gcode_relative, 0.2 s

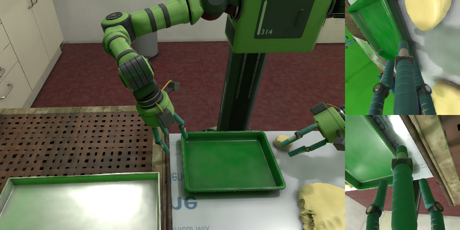R 408 -352 82, 0 34 -94, 0 -94 -34, 61. L 430 -25 61, 2 -77 -64, -10 64 -76, 30. Camera 903 -370 611, -75 3 -67, 4 100 0

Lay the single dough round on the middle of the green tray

T1 G91 G1 X-4.2 Y-9.5 Z4.8
T2 G91 G1 X-5.9 Y2.1 Z3.6 A4.9 B1.4 C1.6 S30.5
